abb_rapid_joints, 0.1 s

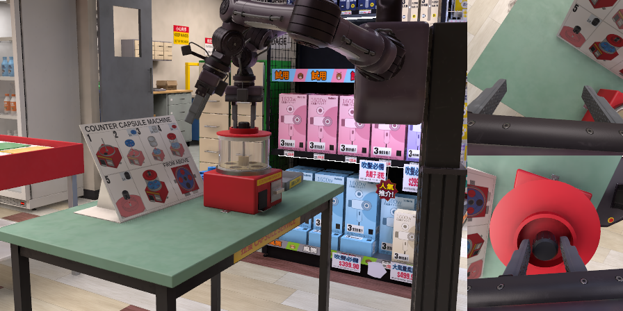R joints 120 5 -113 90 -70 30 78, 469 24 253, 0 0 -100, -99 -11 0, 43. L joints 118 65 -102 112 -84 -6 -33, 525 320 304, 41 9 -91, 20 -98 0, 110. Torso joints 718. Base. Camera 66 1577 420, 27 -95 -16, -96 -27 1
T_ROB_R: MoveAbsJ [120.2,5.1,-112.9,89.9,-70.1,30.0,77.6], vmax, fine, tool0;
T_ROB_R: g_MoveTo 42.6;
T_ROB_L: MoveAbsJ [117.5,65.3,-102.1,111.7,-84.2,-6.0,-33.1], vmax, fine, tool0;
T_ROB_L: g_MoveTo 110.0;
Set_torso [718.0];
Set_base [0.0,0.0,0.0];

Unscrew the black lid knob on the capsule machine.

T_ROB_R: MoveAbsJ [120.2,5.2,-112.8,90.0,-70.2,30.1,104.5], vmax, fine, tool0;
Set_base [0.0,0.1,0.0];
